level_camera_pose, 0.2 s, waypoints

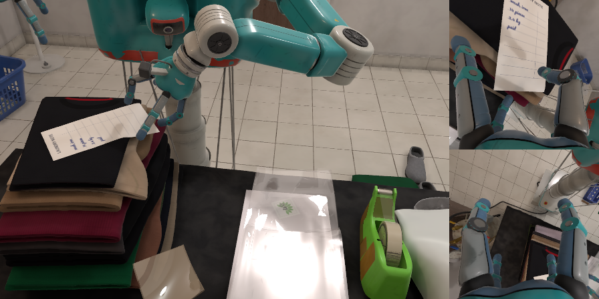R -435 324 825, -9 97 24, 85 20 -49, 126, tips 0 -73 123, 72 0 123, 0 73 123, -73 0 123. L -156 437 671, -65 76 1, -76 -65 1, 62, tips 0 38 123, 94 0 111, 0 -38 124, -96 0 109. Camera 1462, 0 62 78, 100 0 0
R391581456491597524585520451126t500500500i500500500m500500500r500500500 L461609418435576501424435501062t500500500i500500500m500500500r500500500

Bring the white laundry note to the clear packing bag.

L460612418435576501424435501052t500495500i503500497m500506500
